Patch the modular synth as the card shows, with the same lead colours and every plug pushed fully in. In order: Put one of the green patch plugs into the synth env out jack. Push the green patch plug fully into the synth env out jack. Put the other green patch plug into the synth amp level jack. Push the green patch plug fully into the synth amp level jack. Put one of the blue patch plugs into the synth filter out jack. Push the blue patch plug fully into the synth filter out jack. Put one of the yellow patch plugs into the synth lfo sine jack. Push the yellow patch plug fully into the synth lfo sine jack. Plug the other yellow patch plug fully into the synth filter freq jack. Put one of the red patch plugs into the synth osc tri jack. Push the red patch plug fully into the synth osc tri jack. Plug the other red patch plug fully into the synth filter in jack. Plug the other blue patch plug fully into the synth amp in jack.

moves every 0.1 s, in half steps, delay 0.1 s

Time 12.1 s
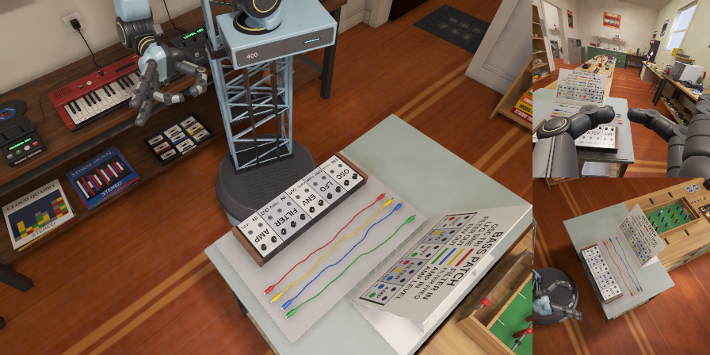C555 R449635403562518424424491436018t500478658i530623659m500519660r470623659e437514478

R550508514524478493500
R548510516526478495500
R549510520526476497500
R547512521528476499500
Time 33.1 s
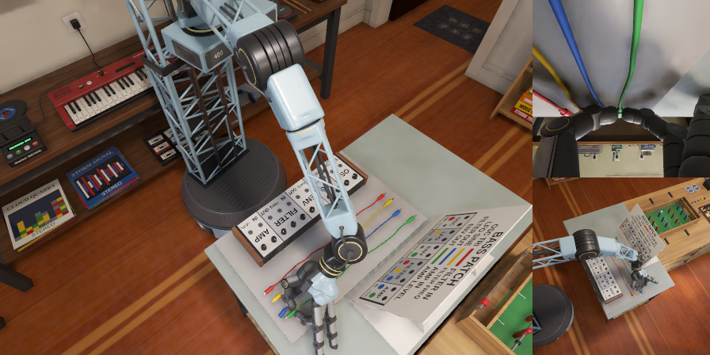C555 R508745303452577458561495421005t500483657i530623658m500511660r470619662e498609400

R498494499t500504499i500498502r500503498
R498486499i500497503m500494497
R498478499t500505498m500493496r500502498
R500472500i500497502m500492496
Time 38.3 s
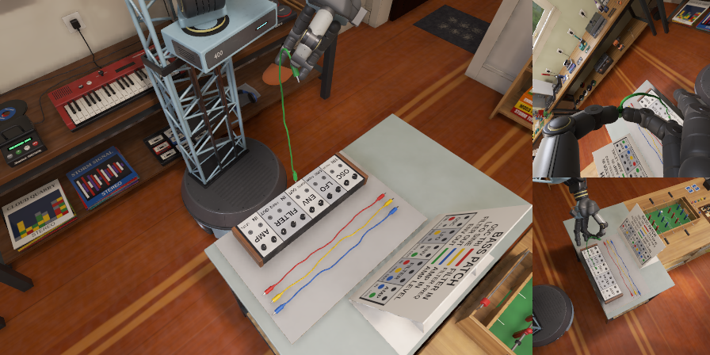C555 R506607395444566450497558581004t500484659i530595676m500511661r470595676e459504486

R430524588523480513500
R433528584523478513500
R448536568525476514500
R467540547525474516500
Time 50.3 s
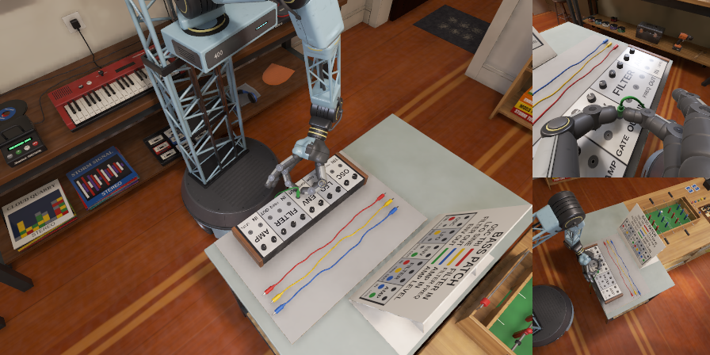C555 R515727391467560428408497540009t500481659i530593676m500514661r470593676e513575421

Rt500499499i500518490r500522488
Ri500519488m500501499r500517490
R498500499502500499500i500513490r500513491
R499502498507498498500i500510492r500508493
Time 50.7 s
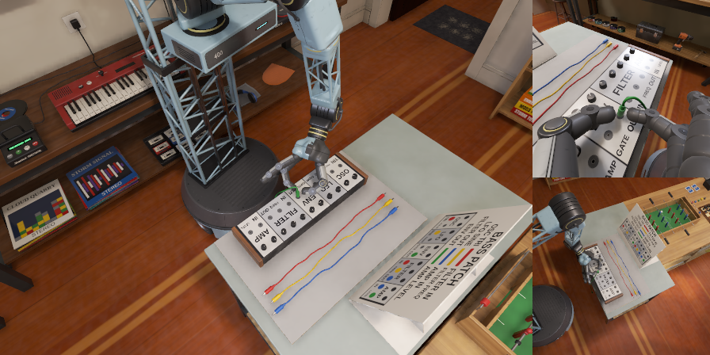C555 R515727391467560428408498540016t500479658i530618663m500518660r470617664e512575420

R497504495507498496500r500506495
R497504495507498496500i500503497r500503497
R497504497508498494500i500503497r500505496
R497502497508498494500r500503497
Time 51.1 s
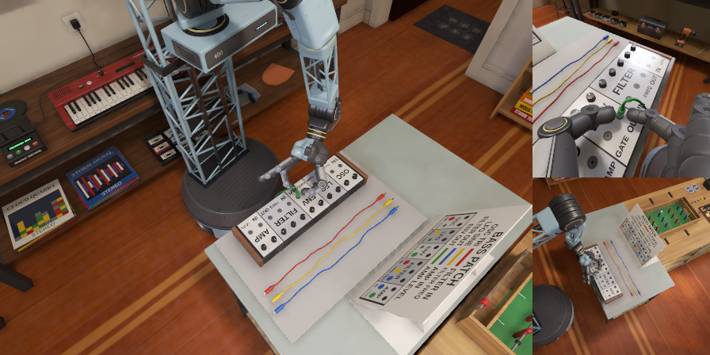C555 R515728391469565430408498539016t500479658i530620662m500518660r470622659e508573419

R497502497508498494500i500503497
R499504498507498496500i500503497
R499504498507498496500i500506494
R497504497507498496500
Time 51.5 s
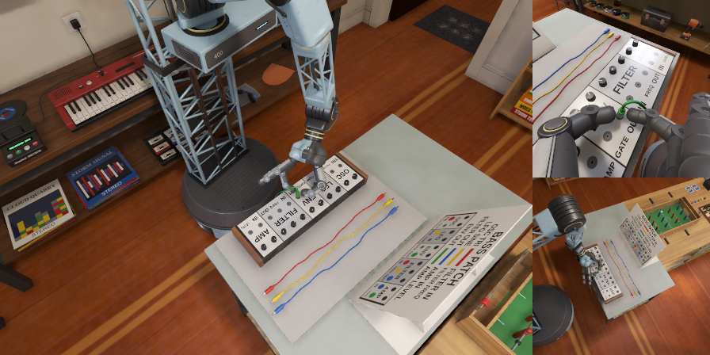C555 R514729390472569433407499538016t500479658i530617663m500518660r470625657e504571417

R497502497507498496500
R499502498506498495500
hold
hold
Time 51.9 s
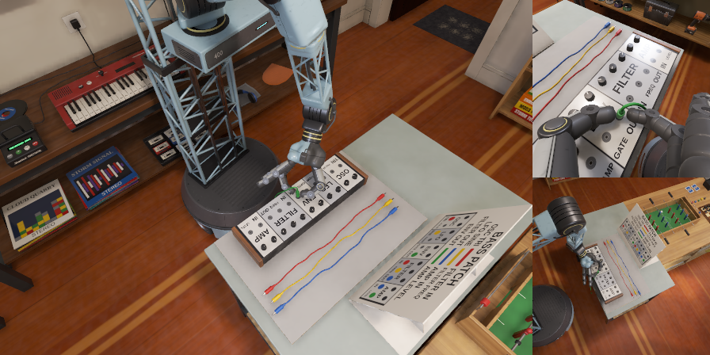C555 R514730389475573436407500536016t500479658i530619662m500518660r470625657e501569416

hold
Rt500503500m500498500
Rt500505500m500496500
Rm500496500
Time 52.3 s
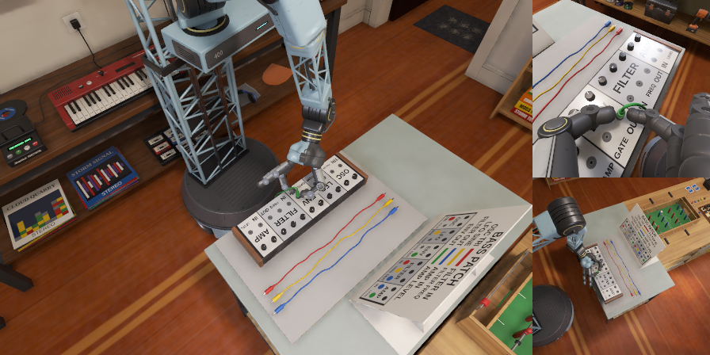C555 R514730389476573436407500536014t500480658i530619662m500517660r470625657e501569416

Rt500504500m500496500
Rt500500499m500497499
Rt500507496i500503497m500487493r500495504
Rt500514491i500499500m500477485r500493506
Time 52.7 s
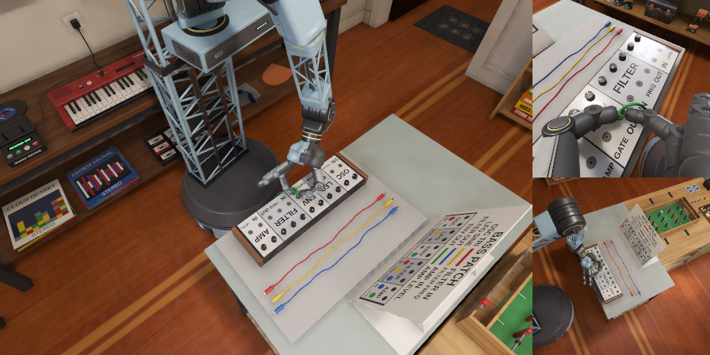C555 R514730389475573436407500536008t500483658i530619662m500515660r470625657e501569416

Rt500517489i500496503m500474482r500493506
Rt500517490i500495504m500474483r500492506
Ri500497502r500492506
Ri500498501r500492506
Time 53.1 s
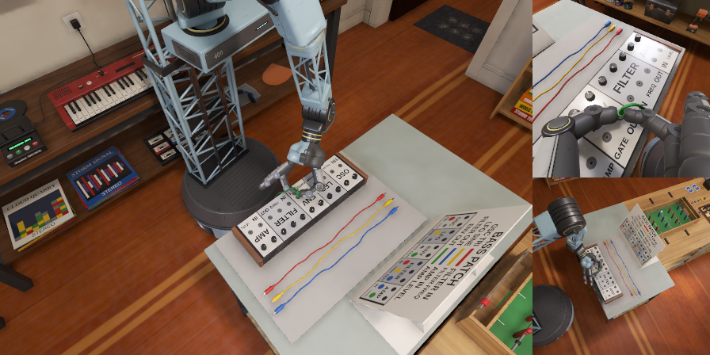C555 R514730389476573436407500536005t500484657i530611668m500513659r470615664e501569416

R500504500t500518489i500498501r500492505
R498510499i500495503m500473482r500492505
R498514499i500494504r500492505
R498516499i500494503r500492505
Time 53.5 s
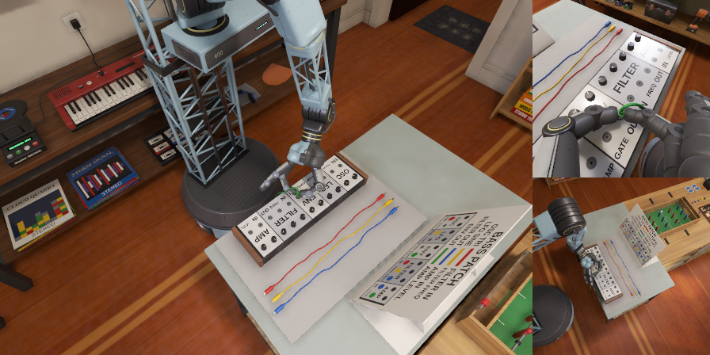C555 R514730389476573436407501536005t500484657i530607671m500513659r470606671e501570416

R498518499
R498520499
R498520499i500496502e501520490
R498520501i500495503m500473483
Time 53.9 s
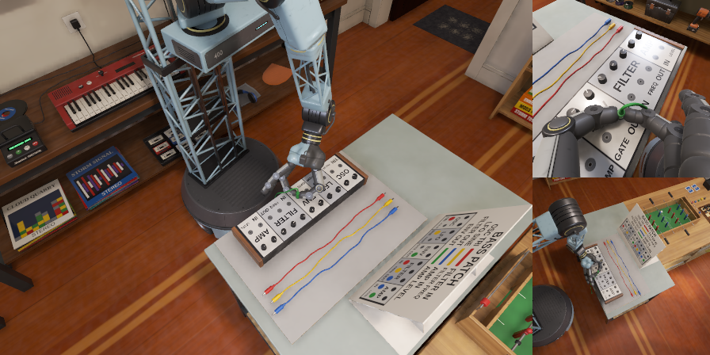C555 R514732389476573436407501536005t500484657i530602673m500513659r470599675e502571415

hold
R498516501502500501500
R498508499
R498502499
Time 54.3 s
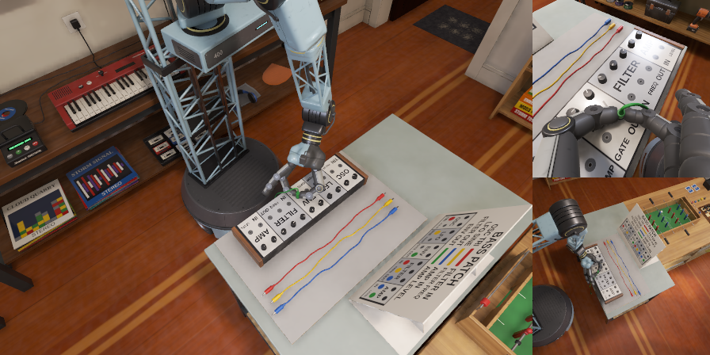C555 R514732389475573436407500536005t500484657i530597676m500513659r470599675e501571415

hold
hold
hold
hold
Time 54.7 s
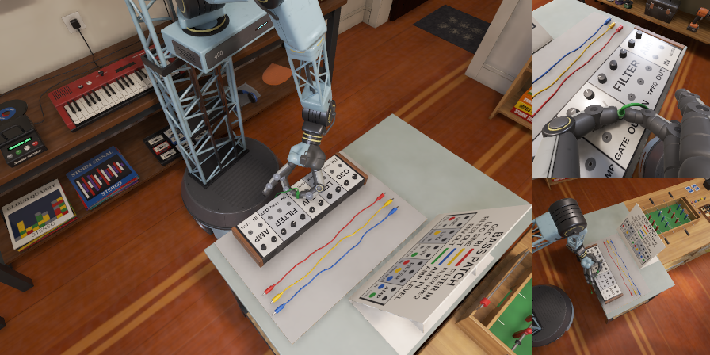C555 R514732389475573436407500536005t500484657i530597676m500513659r470599675e501571415

hold
hold
hold
hold
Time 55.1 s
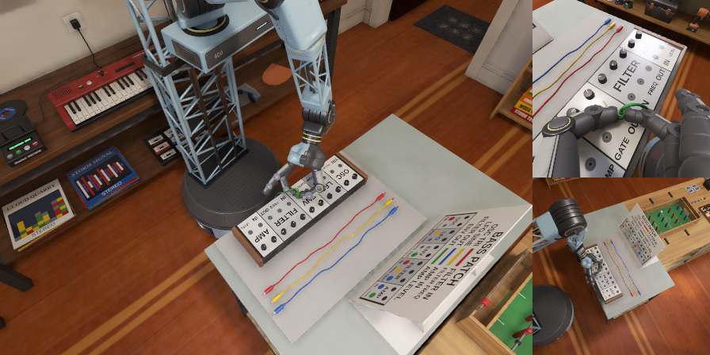C555 R514732389475573436407500536005t500484657i530597676m500513659r470599675e501571415

hold
hold
hold
hold
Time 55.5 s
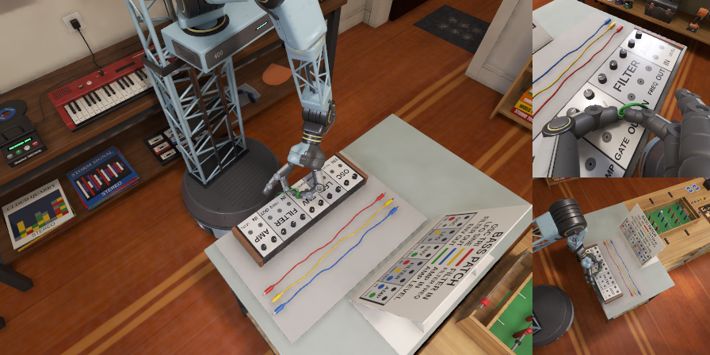C555 R514732389475573436407500536005t500484657i530597676m500513659r470599675e501571415

hold
hold
hold
Rt500515491i500503498m500476485r500502499
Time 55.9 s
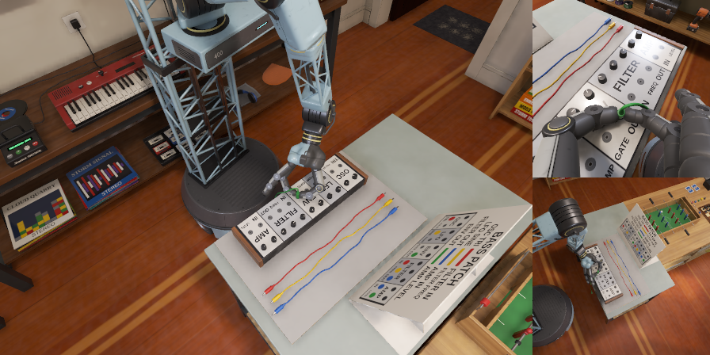C555 R514732389475573436407500536005t500484657i530597676m500513659r470599675e501571415

Rt500505496i500513492m500489493r500512493
Rt500494499i500523485m500505499r500515490
Rt500490501i500521485m500511501r500521485
Rt500490502i500515488m500512502r500516487
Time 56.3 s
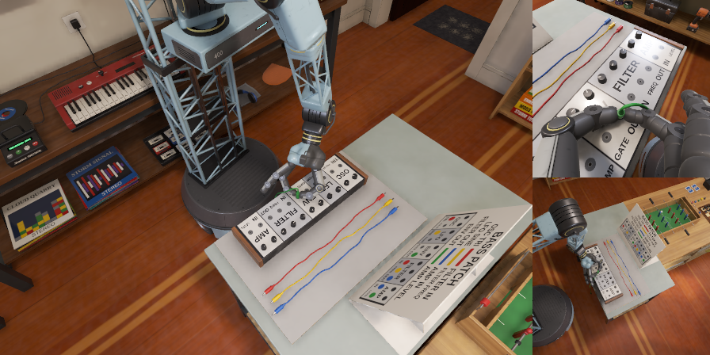C555 R514732389475573436407500536009t500482656i530613666m500514658r470611668e501571415

Ri500508493
Rt500497501m500503501
Rt500499500r500502498
hold
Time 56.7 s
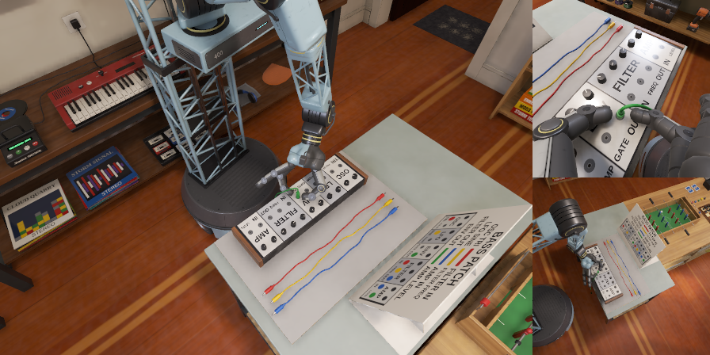C555 R514732389475573436407500536027t500474658i530624657m500524660r470624657e501571415

hold
Rt500501500
Re517494513
Re528488525
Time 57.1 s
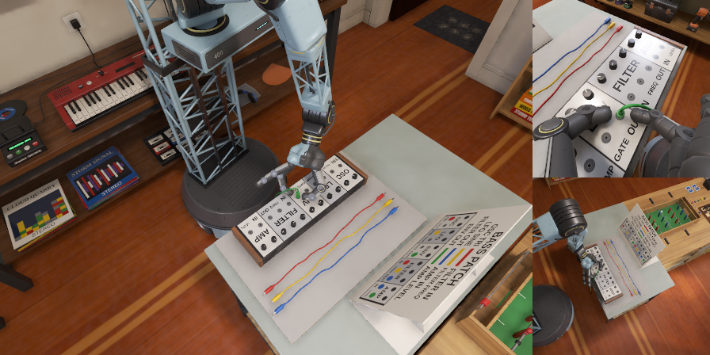C555 R514732389475573436407500536027t500474658i530624657m500524660r470624657e502571416

Re531488528
R499500502e527490527
R498498499e524490524
hold
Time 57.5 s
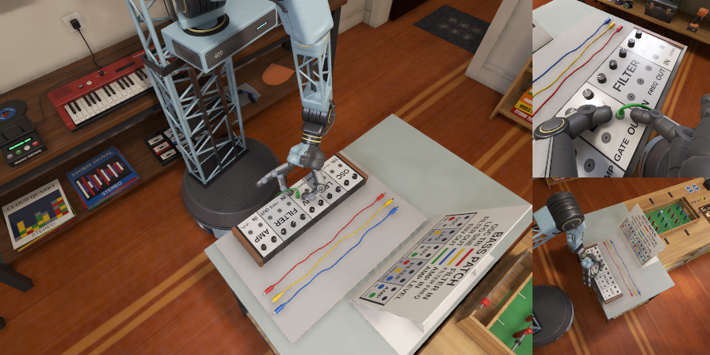C555 R514732389476573436407500536026t500474658i530624657m500524660r470624657e508569421

R500498500
R498498499
hold
hold
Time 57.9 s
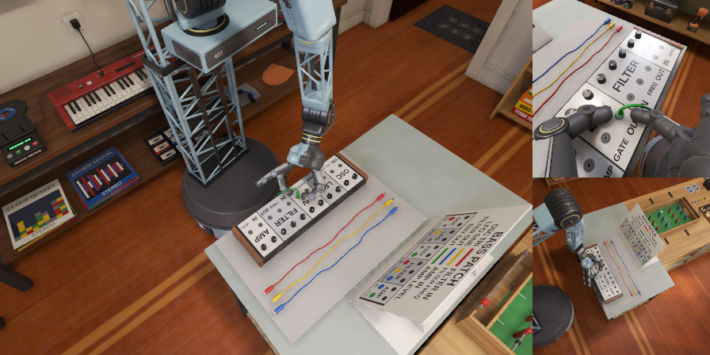C555 R514732389475573436407500536026t500475658i530624657m500524660r470624657e509568422

R501492502
R505476510
R507454517
R507432519e482438532
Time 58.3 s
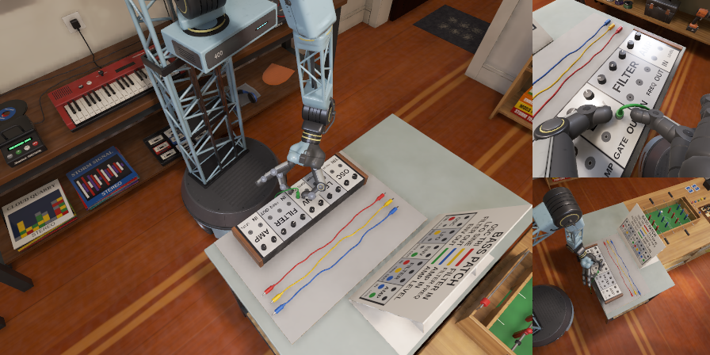C555 R515729391476573436407500536026t500475658i530624657m500524660r470624657e508564425

R504416516502502501500e468420538
R499402510507504498500e447402545
R495396509512506495500e431394550
R494400507517508493500e416394550
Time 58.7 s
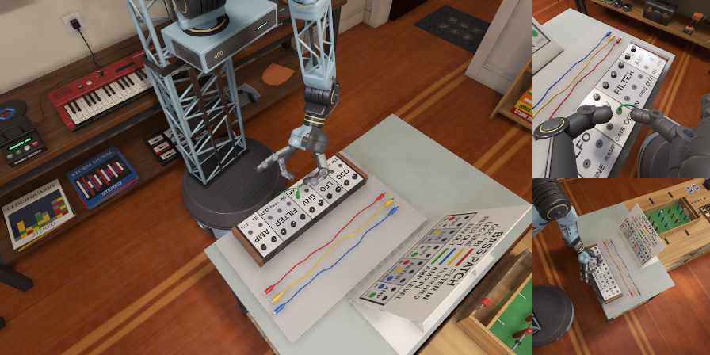C555 R515711394475575439407500537026t500475658i530624657m500524660r470624657e499545434

R494410505524510490500e410404548
R496432501527510485500e408424535
R495452496528512477500
R490472491524510470500
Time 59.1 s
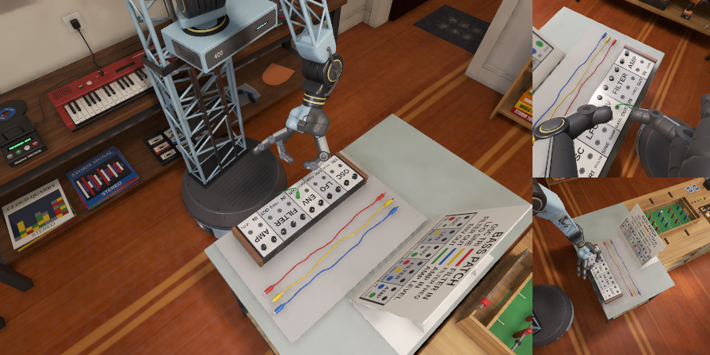C555 R514695395479586453410502543026t500475658i530624657m500524660r470624657e481529442

R486478485519508466500
R483484487515508463500
R483488487511510462500
R481492486511512462500
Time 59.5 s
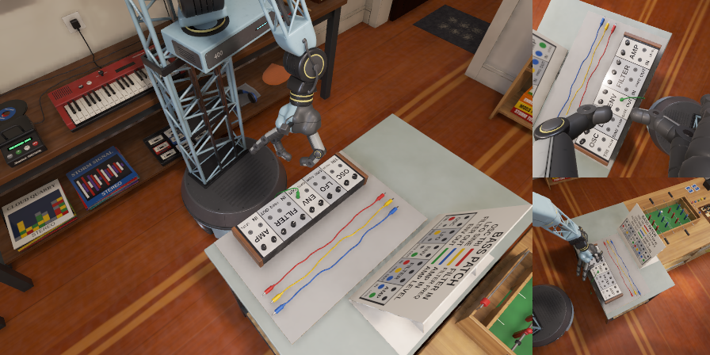C555 R511690393498593464415517550026t500475658i530624657m500524660r470624657e466523444

R482492484509512463500
R483494487510512467500
R483496489511514472500
R482500490514516475500
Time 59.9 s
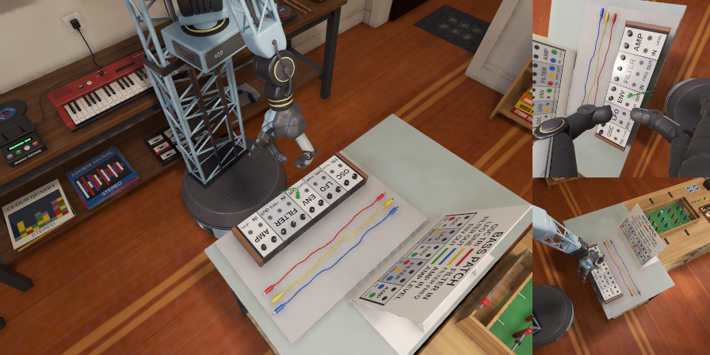C555 R508689391517594469426533559026t500475658i530624657m500524660r470624657e455521444

R477504493518518476500
R473516500523518478500e483506487
R461532513529518481500e515510486
R452548529534516485500e521520473
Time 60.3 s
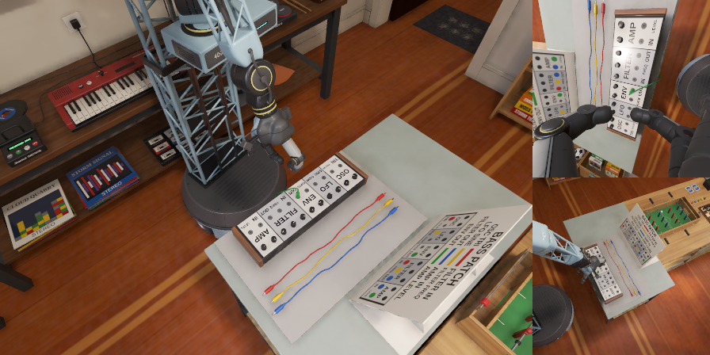C555 R503691390529593479440535572026t500475658i530624657m500524660r470624657e450522440

R443562537535514488500
R437572544536512490500
R436580546534510491500
R440582547532510491500
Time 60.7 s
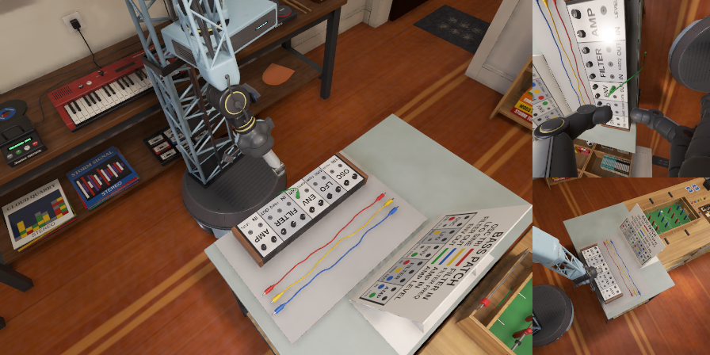C555 R492704398536593499450520584026t500475658i530624657m500524660r470624657e449531429

R443586545532508491500
R446590540530508490500
R450596533526508491500e448602416
R458600527520510489500e447610419
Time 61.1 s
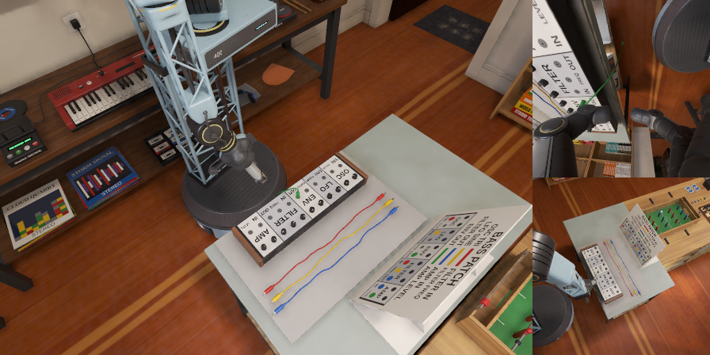C555 R481722408543589516457505590026t500475658i530624657m500524660r470624657e441550411

R469604514514512489500e462614426
R482606503507514490500e485618433
R491608495505514491500e482620440
R490610493502514492500e463622449
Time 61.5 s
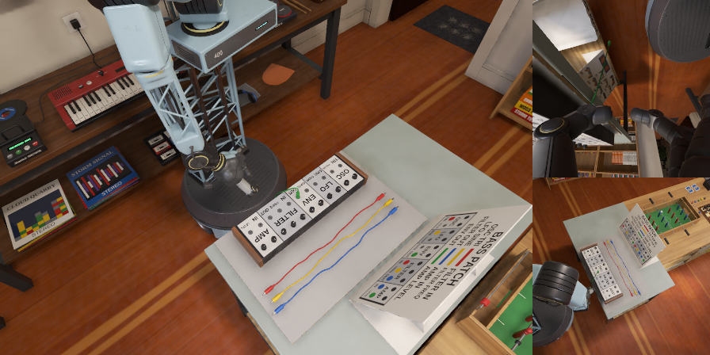C555 R475744410551583520464500593026t500475658i530624657m500524660r470624657e435574397

R493612489502514494500e446622459
R495610490499514496500e447620467
R497608491499514496500e456616474
R497606491499512496500e458616481
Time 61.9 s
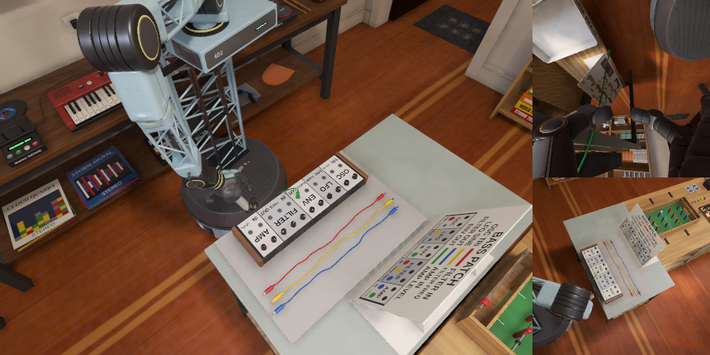C555 R474767408557580516473499596026t500475658i530624657m500524660r470624657e426599390

R499606489499512496500e460618488
R501606490499514496500e464616494
R503606490499516496500e465614498
R505602491499516496500e463612506
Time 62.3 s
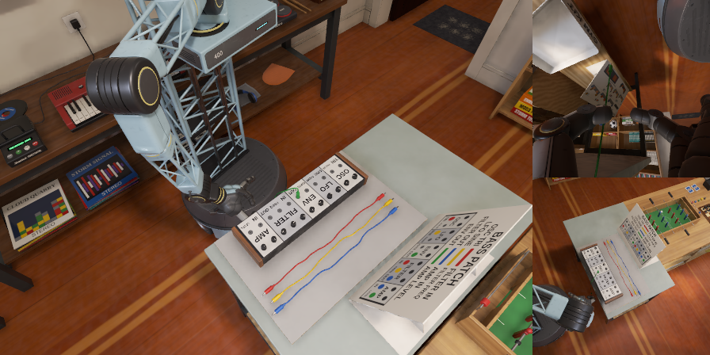C555 R474789406561578512482500598026t500475658i530624657m500524660r470624657e419623388

R509600490500518494500e463614512
R516592490500518492500e470612516
R522578490501518490500
R524560490498516491500
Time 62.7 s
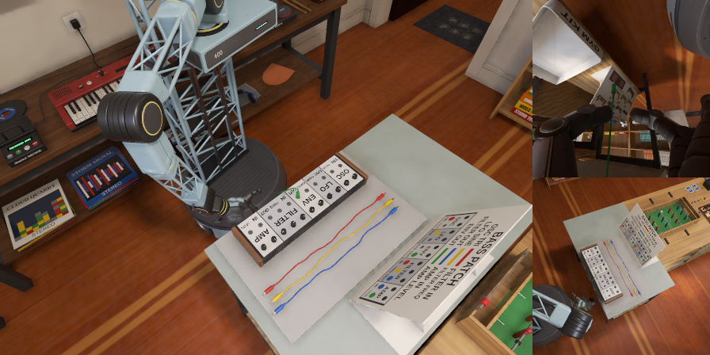C555 R476808404567574505493499600026t500475658i530624657m500524660r470624657e414645391

R523544492498512493500
R519530493499510496500
R512520495
R507512498499504498500
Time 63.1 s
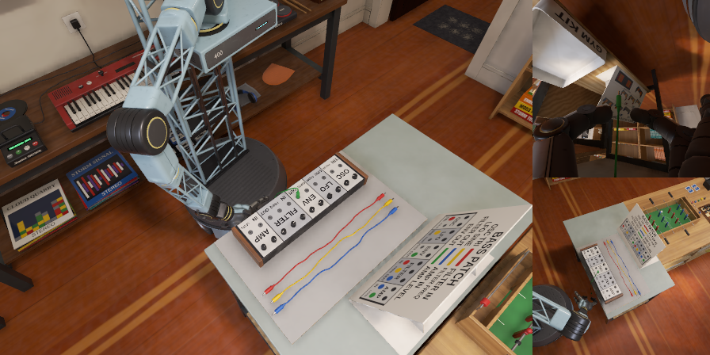C555 R481817403570571500501499600026t500475658i530624657m500524660r470624657e413655393

hold
hold
hold
hold
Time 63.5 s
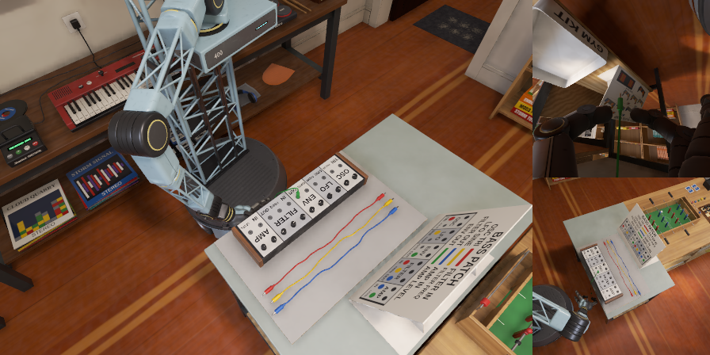C555 R481818402571570498502500600026t500475658i530624657m500524660r470624657e412656394

R512518502
R524534503
R536532505e519534506
R537516501e514518502
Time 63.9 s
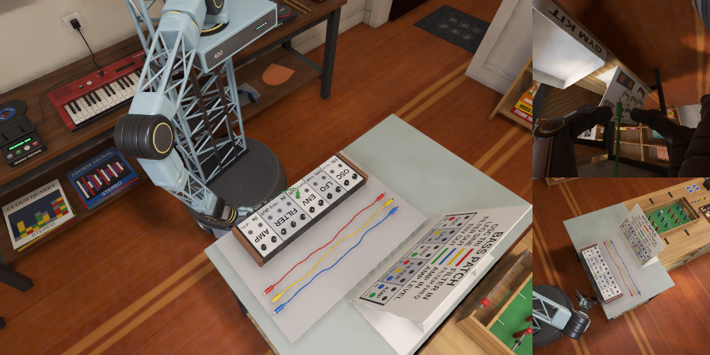C555 R486823403571570499502500600026t500475658i530624657m500524660r470624657e415661394

R535506500e513506500
R531502501e515504498
R521498498e513500498
R513498500e504500499
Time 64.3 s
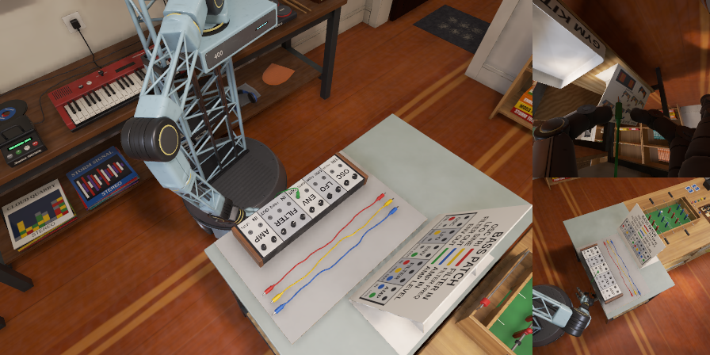C555 R492824403571570498502500600026t500475658i530624657m500524660r470624657e418663394

hold
R502500501
hold
hold
hold
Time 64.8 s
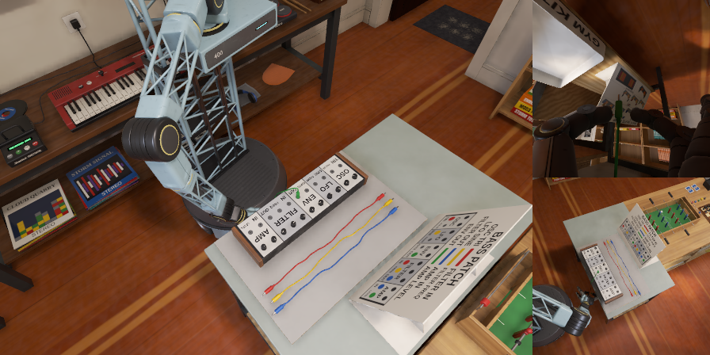C555 R493824403571570498502500600026t500475658i530624657m500524660r470624657e418663394

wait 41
Rt500501500m500498500
Rt500505500m500495500
Rm500495500
Rm500495500
Rt500503500m500495500
Rt500503500m500495500
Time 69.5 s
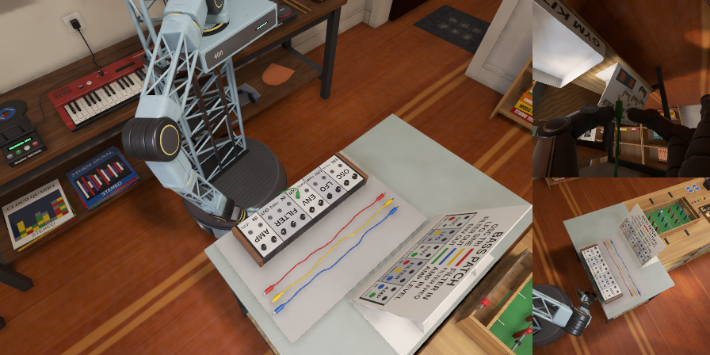C555 R493824403571570498502500600016t500479658i530624657m500518660r470624657e418663394

Rt500503500m500495500
Rt500504500m500495500
Rt500504500m500495500
Rt500502498i500500501m500495497r500500501
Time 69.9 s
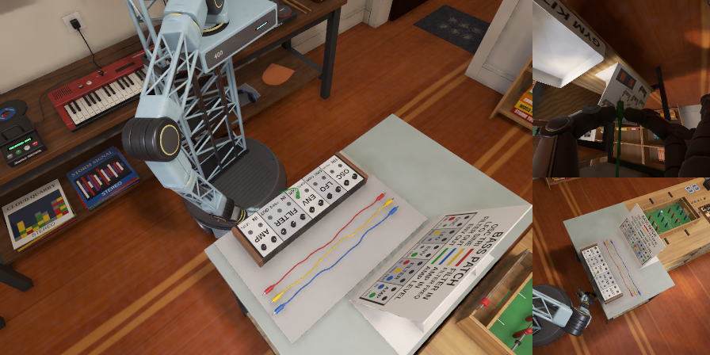C555 R493824403571570498502500600008t500482659i530624657m500513661r470624657e418663394

Rt500508494i500496503m500485490r500497503
Rt500514490i500493506m500476482r500493506
Rt500516490i500493506m500474482r500493506
Rt500517490i500492506m500474482r500492506
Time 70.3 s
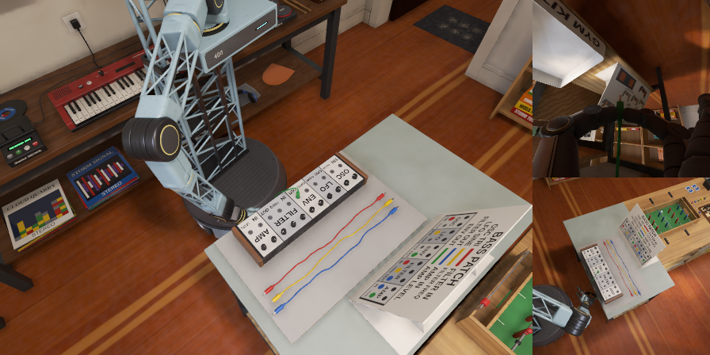C555 R493824403571570498502500600005t500483657i530620661m500511659r470620661e418663394

Ri500492506m500473482r500492506
Ri500492505r500492506
Ri500492505r500492505
R498496501501500502500i500492505r500492505
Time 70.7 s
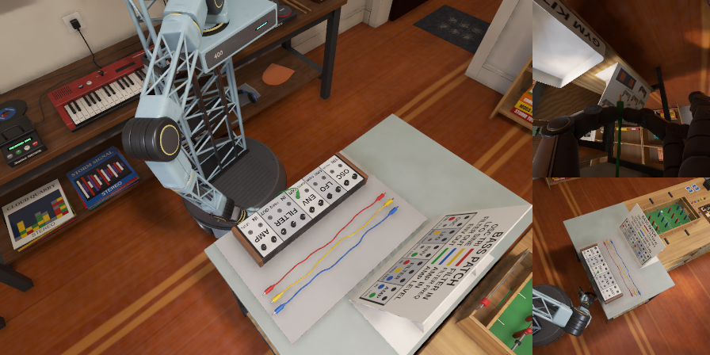C555 R493824403571570498502500600004t500484658i530610668m500511660r470611668e418663394

R483478514501498504500i500492505r500492505
R467454528500494508500i500492505r500492505
R453428538499492510500i500491504r500493504e475418484
R452410536500490513500e478398483
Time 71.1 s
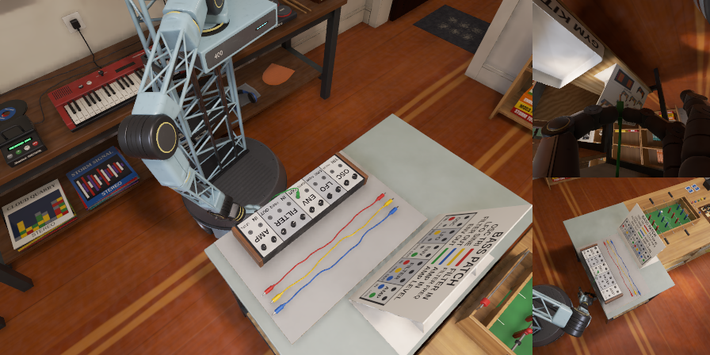C555 R488818406568573500500500600004t500484658i530601673m500511660r470601674e415653392

R460396523501488511500i500495502e491382483
R472388510500486508500e505374485
R480384503500484506500e510372488
R483384501501484504500
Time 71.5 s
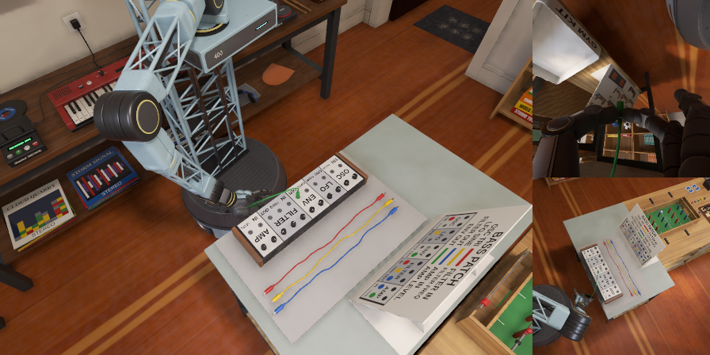C555 R480797411562578504492501600004t500484658i530595676m500511660r470598675e414628389

R486382498501484502500
R488382498501484502500
R489384497501484502500
R487384496501486502500e535372521
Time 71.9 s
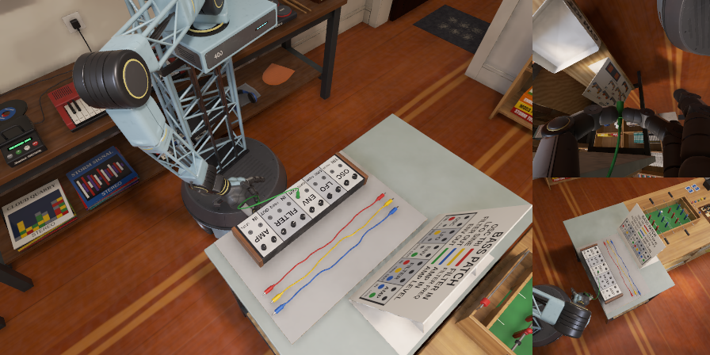C555 R477773411559580511482500598004t500484658i530595676m500511660r470598675e419601391

R487384494501486502500e539372529
R487384494500488500500
R488384492500490500500
R489384488
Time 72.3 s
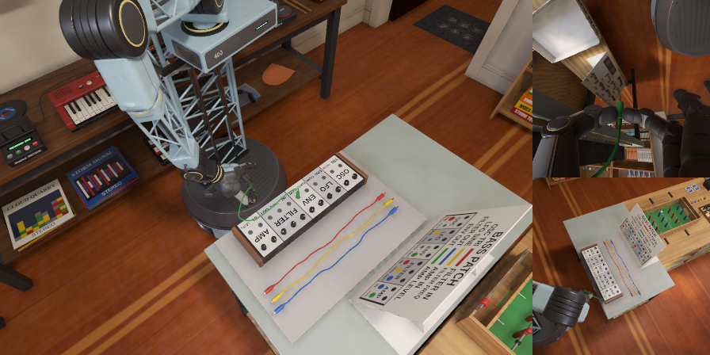C555 R474749410557581515474501596004t500484658i530594676m500511660r470598675e426575398

R495386475502496501500
R506392466502496499500
R519400449
R527406437501500496500t500518489m500472480r500499500
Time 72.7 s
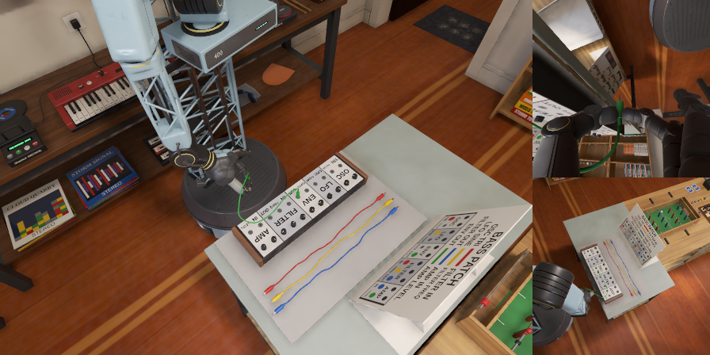C555 R474727404556581517471500596004t500484658i530594676m500511660r470598675e436554409

R536412427502500494500
R537418424
R539422420504498495500r500497501
R533426416502500494500e519476520
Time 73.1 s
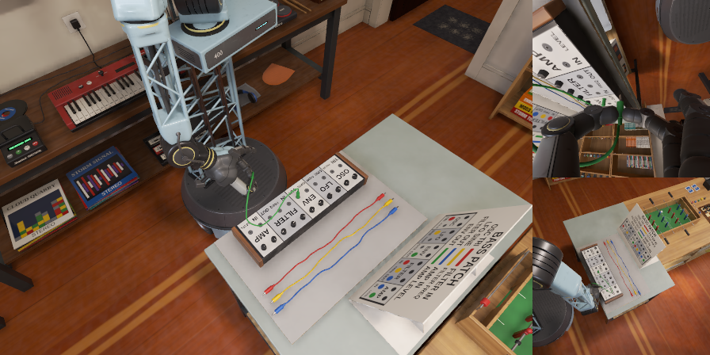C555 R480709390558580517472500596004t500484658i530594676m500511660r470597675e445544416

R515430415502502492500
R490438414503506490500
R457454414503512489500
R437478418503520489500
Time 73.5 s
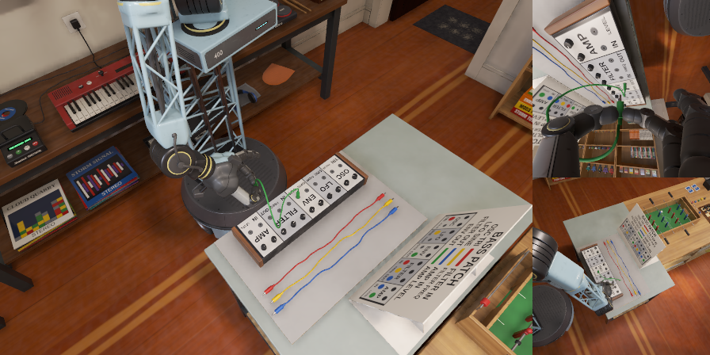C555 R482695373562576517474499596004t500484658i530594676m500511660r470595676e444542417

R452522438503518490500
R487564459502510494500
R513594477501504498500e487574446
R517602486
